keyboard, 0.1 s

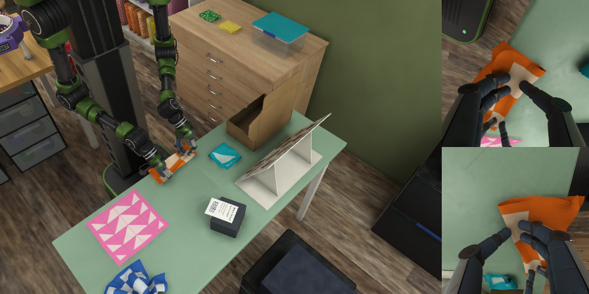R -216 1184 823, 25 96 9, -67 10 74, 11, tips 0 -15 146, 12 13 146, -12 14 147. L -137 1182 953, 2 96 -26, 95 -10 -30, 12, tips 0 15 146, 12 -16 147, -12 -14 146. Base. Camera 1204, 2 77 64, 100 -2 0

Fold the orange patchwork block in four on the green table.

R> r8 z4 L> r9 z2
